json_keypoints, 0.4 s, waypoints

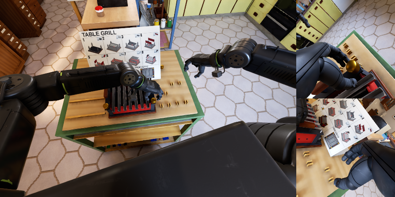R 423 -332 213, 9 5 -99, 90 42 10, 40, tips 12 13 104, 20 66 105, 6 66 105, -9 34 55, -18 32 50. L 392 -136 129, 0 -1 -100, 17 99 -1, 36, tips 12 -15 105, 20 -63 106, 5 -63 105, -8 -34 55, -18 -32 50. Base. Head -18 59. Camera 118 -23 628, 48 -16 -86, -31 -95 0
{"right": {"points": [412.1, -337.6, 332.1, 396.0, -344.7, 209.6, 450.5, -319.1, 215.9], "thumb": [12.3, 12.8, 104.3], "index": [19.8, 65.9, 105.5], "middle": [5.7, 65.9, 105.0], "ring": [-8.6, 34.2, 55.2], "little": [-18.1, 32.5, 50.1]}, "left": {"points": [392.6, -134.2, 249.3, 397.2, -108.4, 128.9, 387.7, -163.5, 129.7], "thumb": [12.3, -15.0, 104.7], "index": [19.7, -63.5, 105.6], "middle": [5.2, -63.4, 105.0], "ring": [-8.2, -33.6, 55.3], "little": [-18.1, -32.2, 49.8]}, "base": [0.0, 0.0, 0.000], "head": [-0.313, 1.035]}

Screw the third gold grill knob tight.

{"right": {"points": [411.5, -338.0, 332.3, 395.5, -345.2, 209.8, 450.1, -319.5, 216.1], "thumb": [12.4, 12.8, 104.3], "middle": [6.0, 66.6, 105.0], "ring": [-8.7, 34.4, 54.6], "little": [-17.9, 32.4, 50.3]}, "left": {"points": [382.0, -134.8, 246.6, 374.7, -107.3, 126.8, 389.9, -160.3, 126.5], "thumb": [12.1, -15.4, 104.2], "index": [19.6, -63.6, 105.5], "middle": [5.5, -62.9, 105.4], "ring": [-8.2, -33.5, 55.3], "little": [-17.8, -32.3, 49.6]}, "base": [-0.1, 0.1, 0.000]}
